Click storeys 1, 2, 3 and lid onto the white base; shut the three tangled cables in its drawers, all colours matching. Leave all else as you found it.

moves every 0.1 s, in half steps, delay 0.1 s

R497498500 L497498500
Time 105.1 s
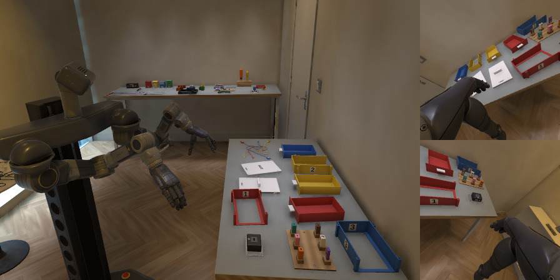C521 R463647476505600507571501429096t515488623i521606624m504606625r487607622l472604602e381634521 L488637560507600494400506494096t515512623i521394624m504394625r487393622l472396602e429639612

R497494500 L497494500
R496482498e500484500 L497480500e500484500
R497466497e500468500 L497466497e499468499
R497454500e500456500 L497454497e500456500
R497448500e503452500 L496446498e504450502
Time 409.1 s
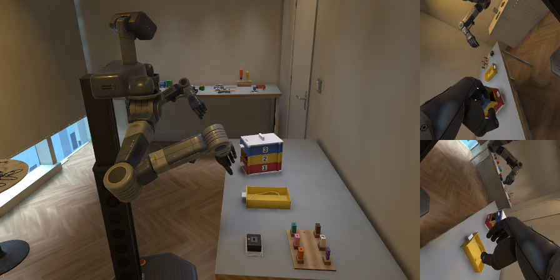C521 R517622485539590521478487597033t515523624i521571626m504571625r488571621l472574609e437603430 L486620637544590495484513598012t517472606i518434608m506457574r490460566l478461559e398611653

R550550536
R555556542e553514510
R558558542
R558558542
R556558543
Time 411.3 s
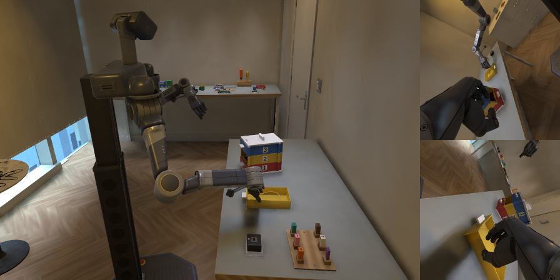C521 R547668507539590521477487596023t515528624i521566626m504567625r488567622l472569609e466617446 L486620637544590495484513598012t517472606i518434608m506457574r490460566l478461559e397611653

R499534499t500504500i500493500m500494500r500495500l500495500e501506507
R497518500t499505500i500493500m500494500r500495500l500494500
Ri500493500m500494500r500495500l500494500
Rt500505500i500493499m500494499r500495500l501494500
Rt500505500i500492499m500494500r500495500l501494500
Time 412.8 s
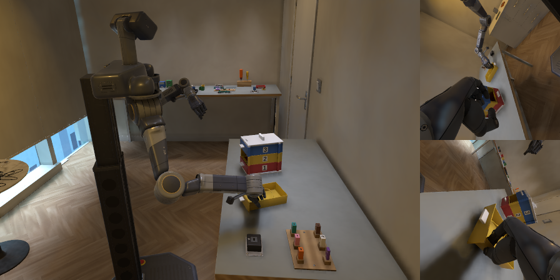C521 R547676507539590521477487596000t514535624i521547624m505551625r488548622l472549609e466619448 L486620637544590495484513598012t517472606i518434608m506457574r490460566l478461559e397611653

Rm501487493
Rt509549470i496475485m501485492
Rt510553464i496472482m501484491r502493497
Rt510554463m503485492
hold
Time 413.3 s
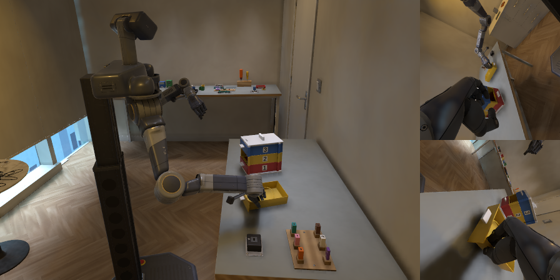C521 R547676507538590521477488596000t514535625i521546624m504549625r488546621l472549609e466619448 L486620637544590495484513598012t517472606i518434608m506457574r490460566l478461559e397611653

Rm501484491r501494497
hold
hold
hold
hold
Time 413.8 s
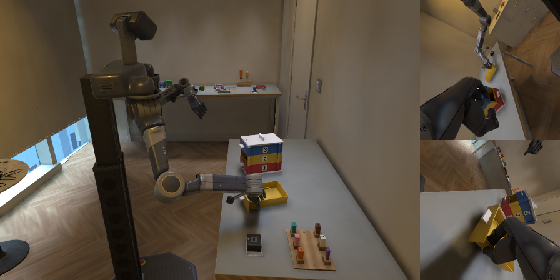C521 R547676507539590521477488596000t514535624i521547624m504549625r488546621l472549609e466619448 L486620637544590495484513598012t517472606i518434608m506457574r490460566l478461559e397611653

R497480500
R494460503
R481452515499500499500t509552466i496473483m501485491
R463456531t507546474i496477487m501487493r501496498e478494485
R443466547496500498500t508548471i496475485e469500488
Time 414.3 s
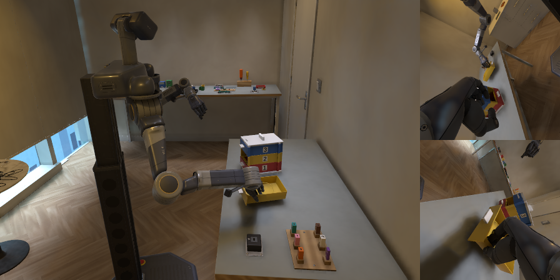C521 R545669509539590520477488596000t515535624i521547625m504549625r488545621l472549609e464618446 L487620637544590495484513598012t517472606i518434608m506457574r490460566l478461559e397611653

R426474561494500497500t509552466i496472483m501485491r501495497e465506494
R421478568494498497500t509554464i495471482m501484491
R420478569496498498500
R421480571496498498500
R424480571496498498500
